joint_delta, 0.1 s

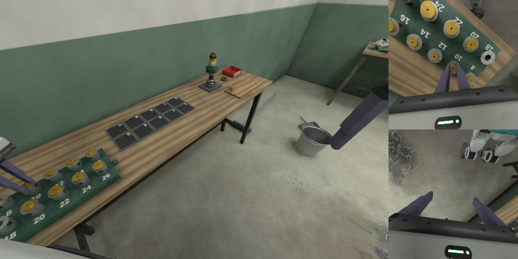R joints 131 59 -107 106 -65 102 -134, 400 -300 325, 0 0 -100, 0 100 0, 128. L joints 91 110 -101 98 89 -80 87, 245 619 84, 0 0 -100, -99 -16 0, 20. Torso joints 376. Base. Camera 150 17 548, 70 15 -70, 21 -98 0

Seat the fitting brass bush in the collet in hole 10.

L500500500500500500500510
